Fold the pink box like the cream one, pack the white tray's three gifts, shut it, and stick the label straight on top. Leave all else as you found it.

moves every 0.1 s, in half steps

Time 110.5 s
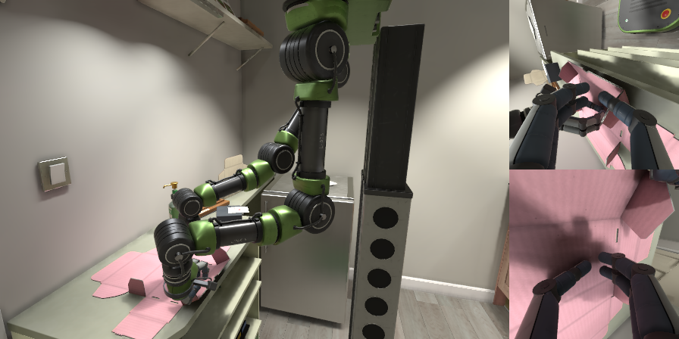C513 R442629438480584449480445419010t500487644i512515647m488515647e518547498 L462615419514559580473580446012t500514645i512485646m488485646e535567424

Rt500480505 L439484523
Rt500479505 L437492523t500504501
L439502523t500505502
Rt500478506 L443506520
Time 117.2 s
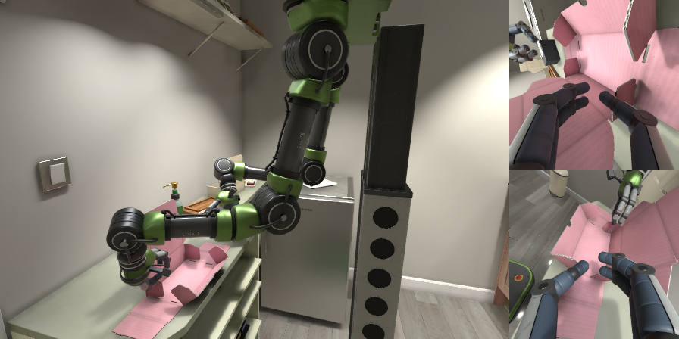C513 R464604479464555425413451506014t500484646i512515647m488515647e554566529 L434614429514559580472579446014t500516645i512485647m488485646e513564418

R478578538445554432500
R478586516455544441500
R487582504468534455500
R496558499481520473500
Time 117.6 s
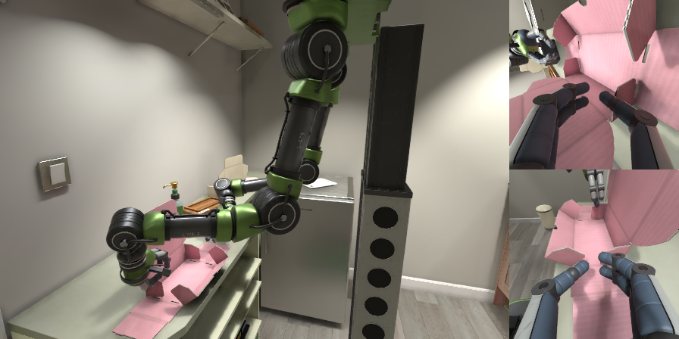C513 R461617483461546420409490539013t500484646i512515647m488515647e549565530 L434614429514559580472579446014t500516645i512485647m488485646e513564418

hold
hold
Lt500514504
hold
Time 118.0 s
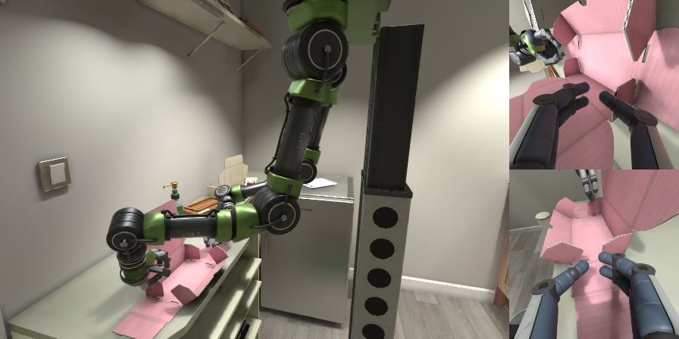C513 R461621483460545420410497543013t500484646i512515647m488515647e547565531 L434614429514559580472579446014t500516645i512485647m488485646e513564418

hold
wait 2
R500502498 Lt500514503
hold
hold
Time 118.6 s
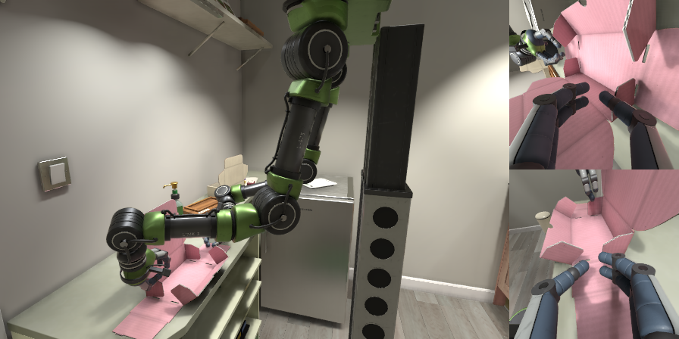C513 R461621483460545420410497543013t500484646i512515647m488515647e547565531 L434614429514559580472579446014t500516646i512485647m488485646e513564418

hold
Rt500499500i500501500m500501500
Rt500487503i500514503m500513503
Rt500460503i500539503m500539503
Rt500435494i500570492m500563496
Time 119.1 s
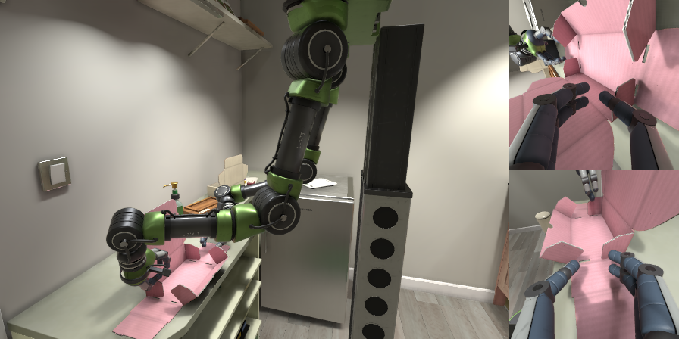C513 R461621483460545420410497543062t500459650i512539651m488538651e547565531 L434614429514559580472579446014t500516646i512485647m488485646e513564418

Rt500435483i500569482m500564486
Rt500452478i500545482m500550479
Rt500473483i500525484m500530482
hold
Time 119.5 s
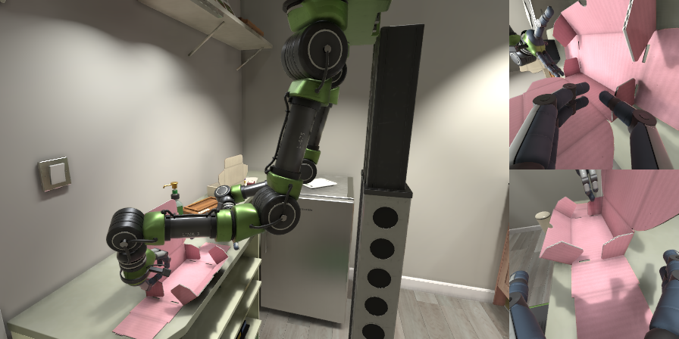C513 R461621483460545420410497543126t500402630i512596634m488596633e547565531 L434614429514559580472579446014t500516646i512485647m488485646e513564418

hold
R492510479500502502500 Lt500514502
R487520460503504504500t500505503i500496502m500496502
R482528444503504506500t500503502i500498501m500498501
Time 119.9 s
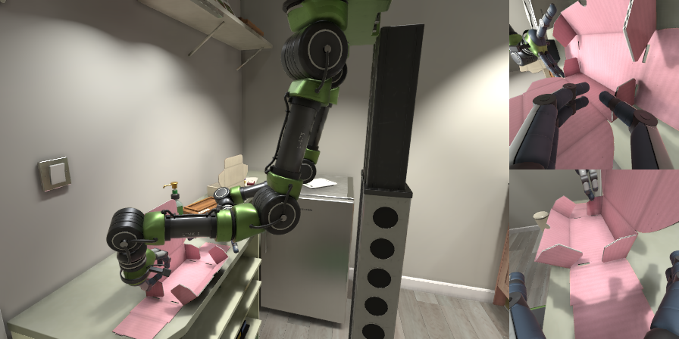C513 R459623479458545421411495544126t500399629i512599631m488599630e546565530 L434614429514559580472579446014t500516645i512485647m488485646e513564418

R480530443503504506500t500509507i500493505m500493505
R478524445501500504500t500502502i500498502m500498502
R477518451500494502500t500508506i500493505m500493505 Lt500515504
R479510463500492498500t500513508i500489507m500489507
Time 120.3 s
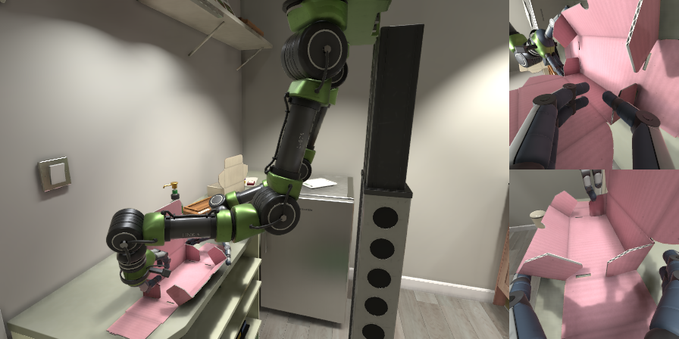C513 R455627470458545421410493544126t500406634i512594635m488594635e541563528 L433615429514559580472579446020t500522647i512485647m488485646e513564418

R484504476499492496500t500516509i500488507m500488507 Lt500509502
R488498490497494494500t500517508i500487506m500487506 Lt500505501
R492496499497496492500t500499499i500498500m500499500 Lt500501500
R494496503496496490500t500494497i500499500 Lt500498500
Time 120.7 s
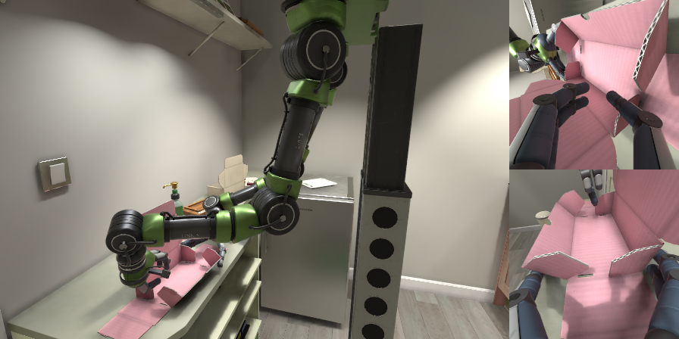C513 R453628468463545419409497540126t500417640i512586639m488583640e534561527 L433615429514559580472580446025t500527648i512485647m488485646e514564418

R495496505496498490500t500496499i500497503m500500501 Lt500496499
R493496505496498490500t500506503i500496502m500496502 Lt500493499
R495496505497498492500t500518508i500487506m500486506 Lt500492498
R494496503497498494500t500527509i500480507m500479508 Lt500493498
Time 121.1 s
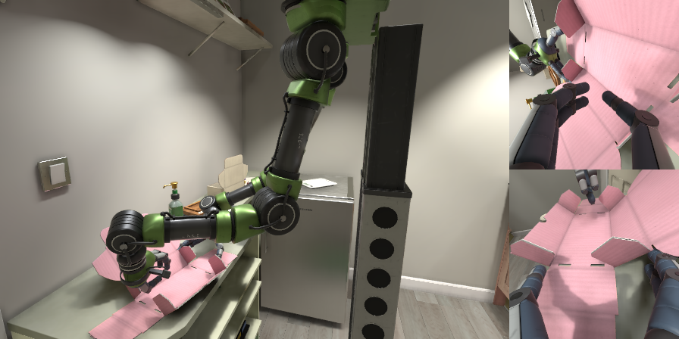C513 R451627469466545418408503539126t500425644i512578643m488577643e529559527 L434615429514559580473580446017t500519646i512485647m488485646e514564418

Rt500522507i500482507
Rt500486495i500509497m500510496
Rm500516494
hold
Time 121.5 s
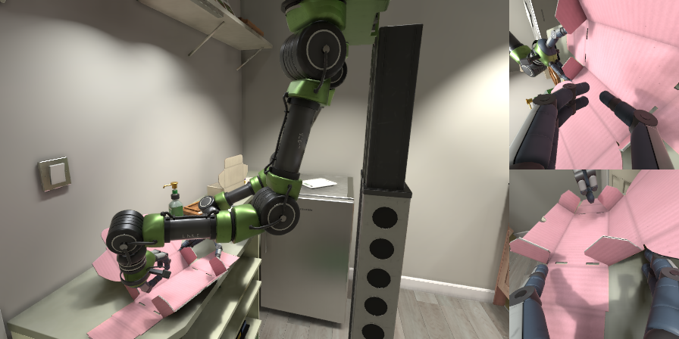C513 R451627469467545417408504539126t500420642i512580643m488579643e528558527 L434615429514559580473580446015t500516645i512485647m488485646e514564418

hold
Ri500501499
hold
R505498503
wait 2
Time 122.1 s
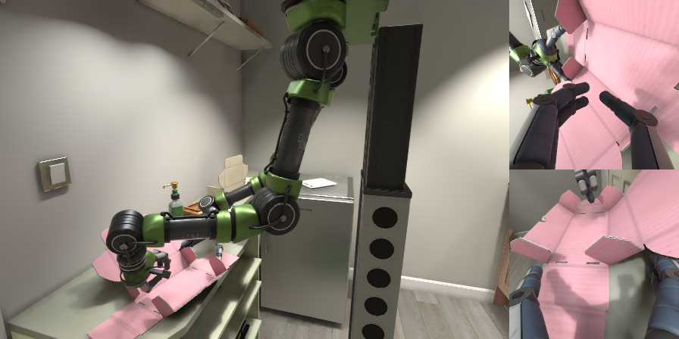C513 R451627469467545417408504539126t500416641i512582641m488582641e528558527 L434615429514559580473580446015t500516645i512485647m488485646e514564418

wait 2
Rt500501501i500499501m500499501
Rt500504503i500496503m500496503
Rt500507504i500493504m500493504
Rt500508504i500493504m500493504
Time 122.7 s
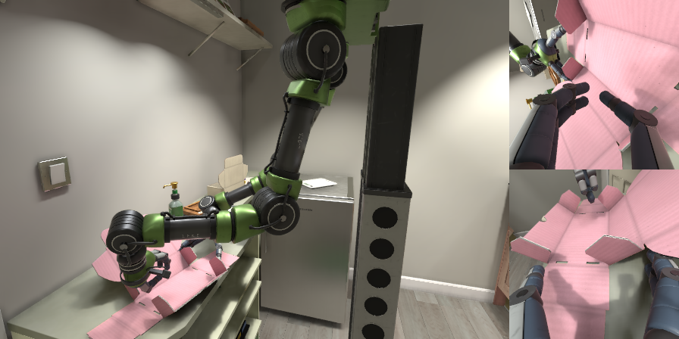C513 R451627469467545417408504539126t500419643i512579644m488579644e528558527 L434615429514559580473580446015t500516645i512485647m488485646e514564418

Ri500495503m500495503
Ri500497502
hold
hold
R502498502500498498500t500505500i500495500m500495500
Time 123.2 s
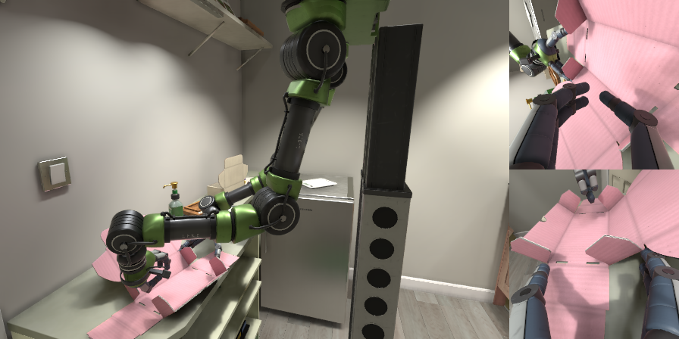C513 R451627469467545417408504539126t500425645i512574647m488574647e528558527 L434615429514559580473580446015t500516645i512485647m488485646e514564418

R500498502500496498500t500512500i500488500m500488500
R499496504499496496500t500512500i500489500m500488500
R499498504499496496500t500511500i500489500m500489500
R501496504497496496500t500511500i500489500m500489500
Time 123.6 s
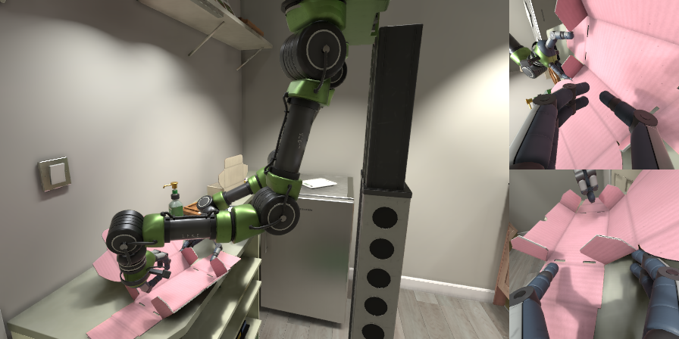C513 R451627469470545416407506537103t500439646i512560647m488559647e525557527 L434615429514559580473580446015t500516645i512485647m488485646e514564418

R500496502497496496500t500506501i500496501m500496501
Rt500516501i500488501m500488501
Rt500526499i500480500m500480500
R502498502t500526497i500479499m500479499
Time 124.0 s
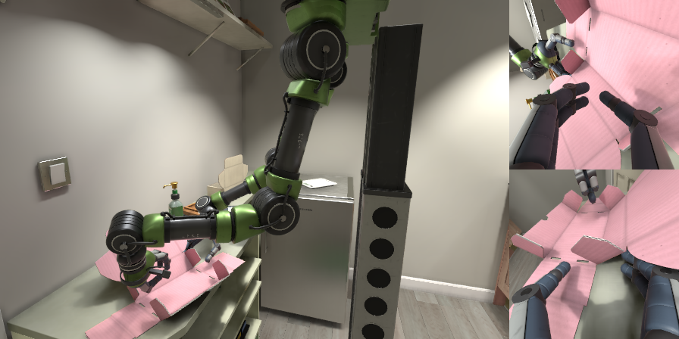C513 R451627469472545415407508535064t500461646i512543648m488543648e523556527 L434615429514559580473580446015t500516645i512485647m488485646e514564418

Rt500490499i500505499m500506499
Ri500513499
Rt500481500
hold
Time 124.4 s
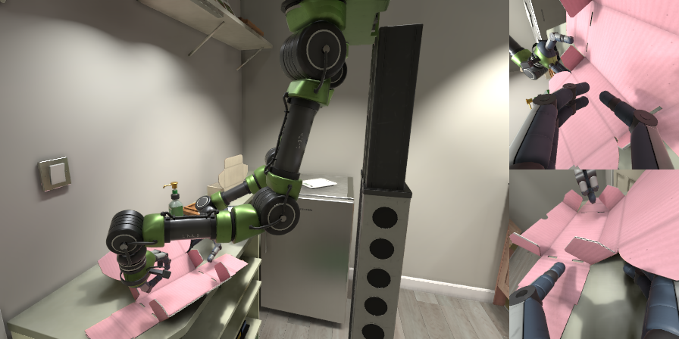C513 R451627469472545415407508535087t500447646i512551647m488552647e523556527 L434615429514559580473580446015t500516645i512485647m488485646e514564418

Rt500501500i500498500m500499500
R518498511508500499500t500511500i500488500m500489500 L504480499
R539496524515500495500t500512500 L505456495
R556486531517500495500t500511500i500488500m500489500 L500442490
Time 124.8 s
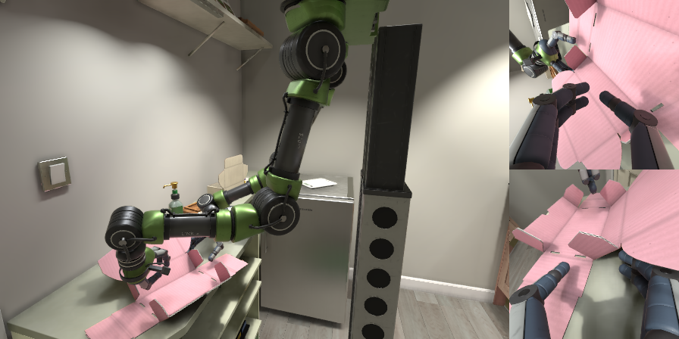C513 R454627472473550418407507536068t500457646i512542647m488543647e527558527 L434611428514559580473580446015t500516645i512485647m488485646e514564418

R563470525514500498500t500511500i500488500m500489500 L493442483
R570454504520498500500t500512500i500488500m500488500 L477456474
R577446476537494504500t500512500i500488500m500488500 L461472464500502498500
R583442441557496510500t500513500i500488500m500487500 L450484456
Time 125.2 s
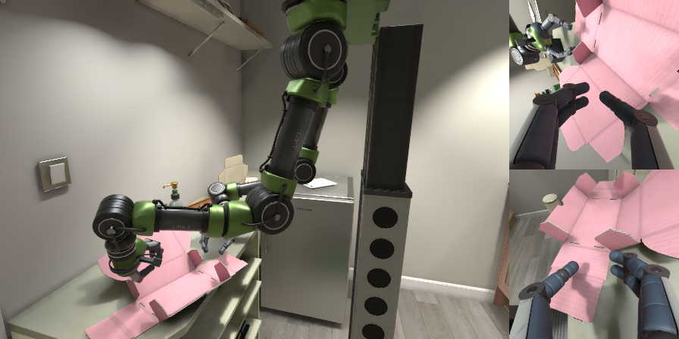C513 R466620471474563427406501535041t500470646i512528647m488530647e545564528 L429604424515559580473580446015t500516645i512485647m488485646e509563416

R586440410573500520500t500503499i500498499m500497499 L447490450502504500500
R583442386579508531500t500508497i500494498m500493498 L447490450
R581444374578514541500t500501500i500499500m500498500 L447488452
R572456367571520548500t500507499i500495500m500494499 L447488452498502500500
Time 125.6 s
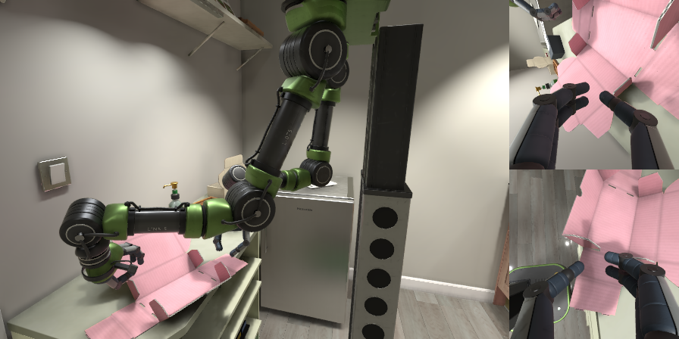C513 R479612453458583464410469532029t500477645i512523646m488523646e559566525 L420603415516558580472581448015t500516645i512485647m488485646e498559411

R562472365564526552500t500511497i500491498m500491498 L447488454
R539502363550536554500t500500501i500500501m500499501 L460492466498502500500
R517532367538544554500t500500501i500499500m500499500
R498550395524546546500t500495502i500503501m500503501
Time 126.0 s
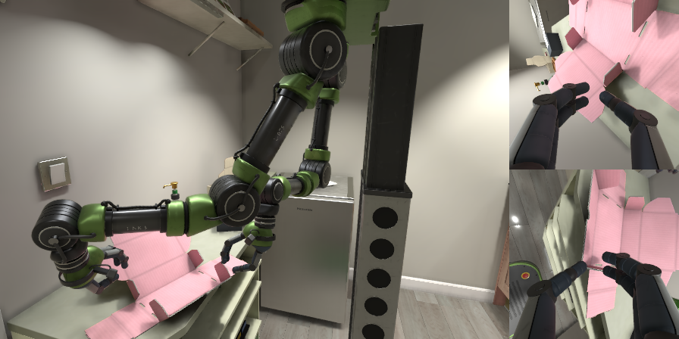C513 R484613431430572501433434535022t500481645i512520646m488519646e556565513 L413602410517558580472580448015t500516645i512485647m488485646e489554406

R484554430510542535500t500497501
R474548470502530522500 L504496501500500500500
R469542495
R465534508
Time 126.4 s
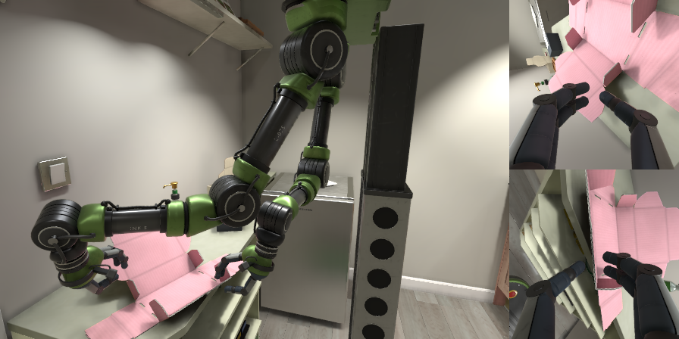C513 R479621425423562515449425542025t500478646i512521646m488521646e553561501 L413602409517558580472580448015t500516645i512485647m488485646e489554406

R465530510
R465528510 L502498502
R467528508t500503500i500499501m500498501
R474520505t500505500i500496501m500496501
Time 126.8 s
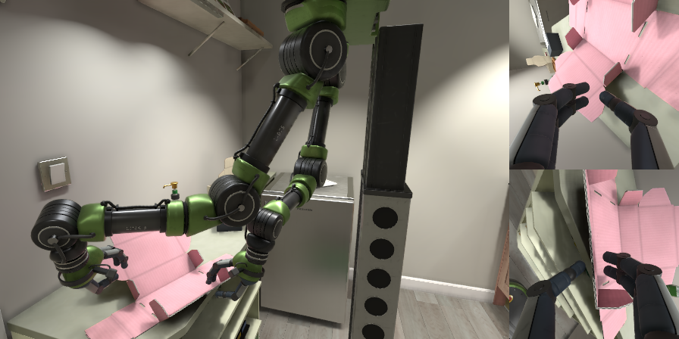C513 R473626427423562515449426543024t500479646i512521647m488520647e550560499 L413602409517558580472580448015t500516645i512485647m488485646e489554406

Rt500505500m500495500
Rt500505500i500494500m500494500
Rt500505500i500494500m500494500
Rt500505500i500494500m500494500
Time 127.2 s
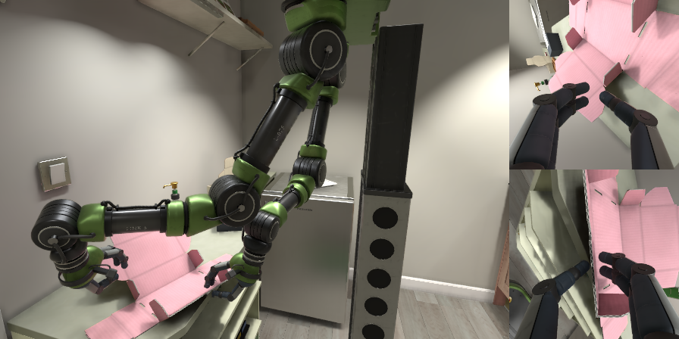C513 R471627427423562515448426543011t500486646i512514647m488514647e549560499 L413602410517558580472580448015t500516645i512485647m488485646e489554406

Rt500505500i500494500m500494500
Rt500505500i500494500m500494500
Rt500505500i500494500m500494500
Rt500505500i500494500m500495500
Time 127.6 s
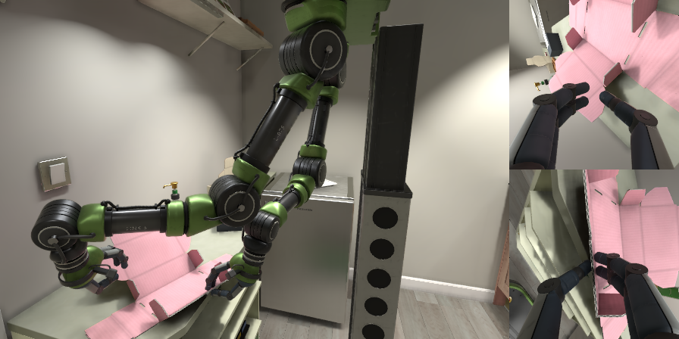C513 R471627427423562515448426543001t500490646i512508647m488508648e549560499 L413602409517558580472580448015t500516645i512485647m488485646e489554406

Rt500505498i500496498m500495498
Rt500511494i500492495m500491495
Rt500516491i500488493m500487493
Rt500516491i500488494m500487493
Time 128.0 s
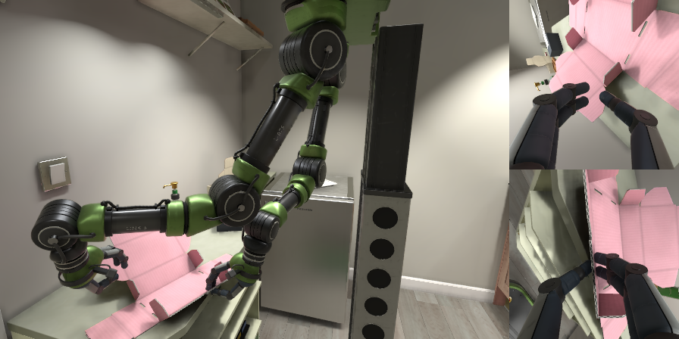C513 R471627427423562515448426543000t500492645i512507646m488507647e549560499 L413602410517558580472580448015t500516645i512485647m488485646e489554406

Ri500487494m500486493
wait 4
L505496503
hold
hold
hold
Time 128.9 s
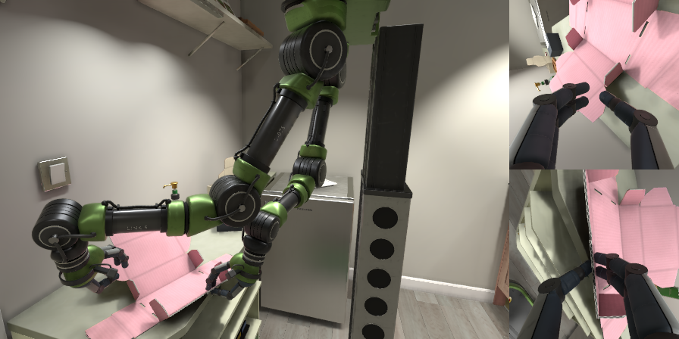C513 R471627427423562515449426543000t500492645i512507646m488507646e549560499 L413602410517558580472580448015t500516645i512485647m488485646e490554407

R503498518500492500500
R502496536500484500500
R503498550500478500500 L502498502
R501496553500476500500
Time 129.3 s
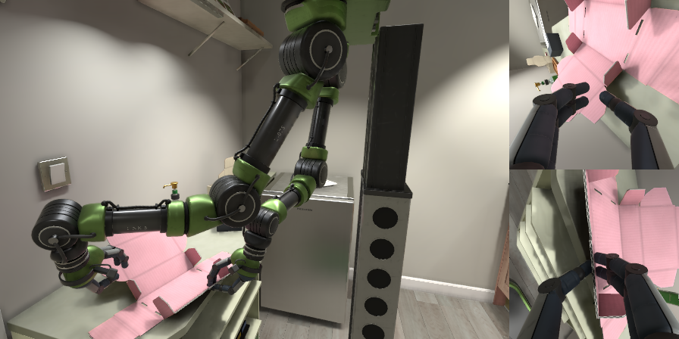C513 R472626432422562508445426538000t500492645i512507646m488507646e551562505 L413602410517558580472580448015t500516645i512485647m488485646e490554407

R501498553500474500500
R499498553500474500500
R497500551500474500500
R497500551500474500500
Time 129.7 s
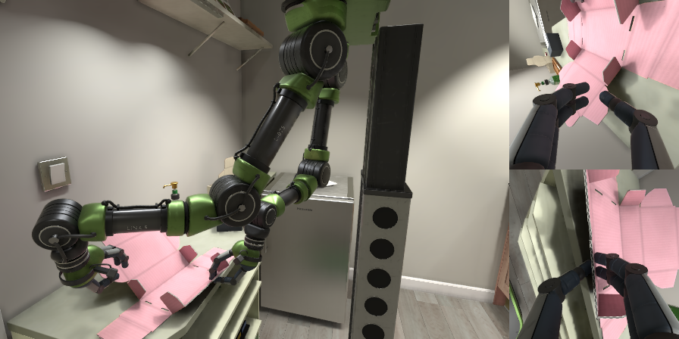C513 R471626439422562497440426530000t500492645i512507646m488507646e556565515 L413602410517558580472580448015t500516645i512485647m488485646e490554406

R495500552500476502500
R496500549500478502500
R498500535500484502500
hold
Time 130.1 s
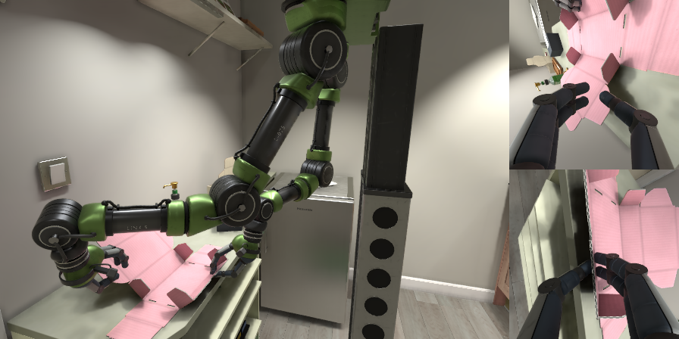C513 R470626448423562486437425521000t500492645i512507646m488507646e560566522 L413602410517558580472580448015t500516645i512485647m488485646e489554406

hold
R502500502
hold
hold
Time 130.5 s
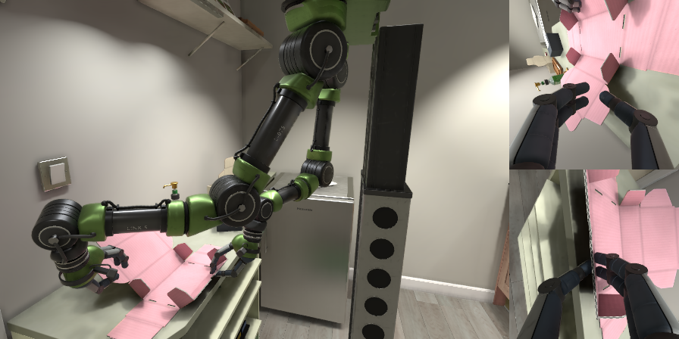C513 R470627448423562486437425521000t500492645i512507646m488507646e560566522 L413602410517558580472580448015t500516645i512485647m488485646e489554406

L501510530
L500524559
L500536583
L499538587
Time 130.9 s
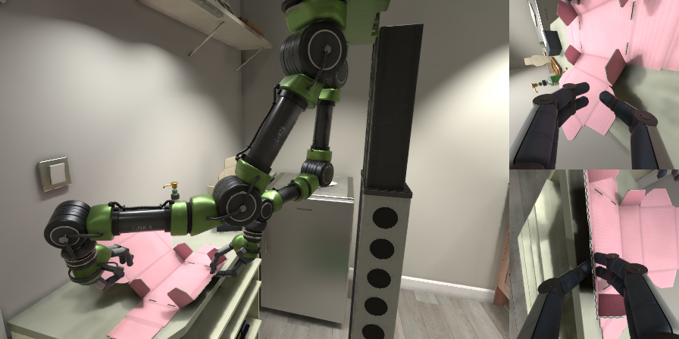C513 R470627448423562486437425521000t500492645i512507646m488507646e560566522 L413606419517558580472580448015t500516645i512485647m488485646e491555410

L506538578
L509536561500502502500
L521532537
L531526515
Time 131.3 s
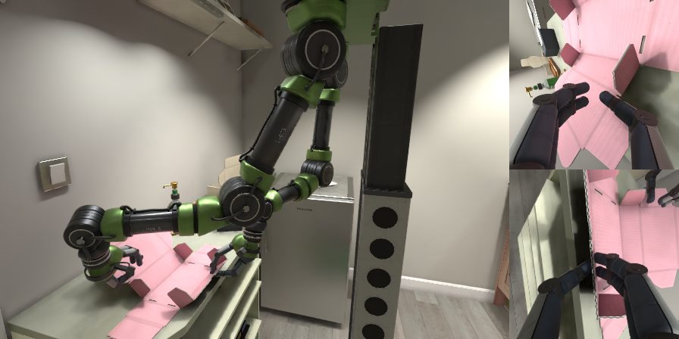C513 R470627448423562486437425521000t500492645i512507646m488507646e560566522 L415612429518558579471580448015t500516645i512485647m488485646e493557414

L540516499
L547508492
L555506488
L561508487
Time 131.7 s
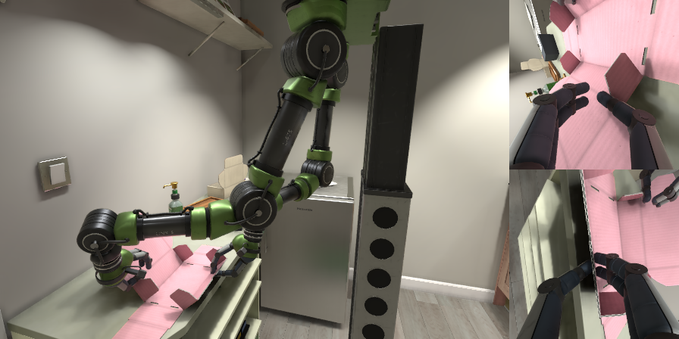C513 R470626448423562486437425521000t500492644i512506646m488507647e560566522 L422614427517558579470580448011t500513644i512485647m488485646e500560415

L565510489500500498500t500504502
L564510493t500506502
L548510496t500509503
Lt500511504
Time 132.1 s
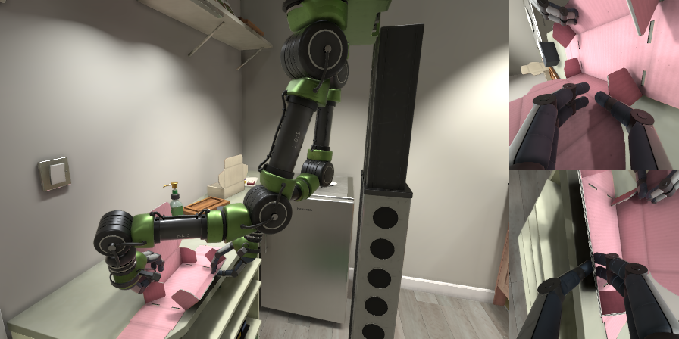C513 R470626448423562486437425521000t500492644i512506646m488507647e560566522 L431614425517559579470580447008t500510643i512485647m488485646e508563416

Lt500512504
Lt500513504
Lt500514504
Lt500515504
Rt500508497i500494498m500492497 Lt500516505
Rt500499500i500499500m500499500 Lt500517505
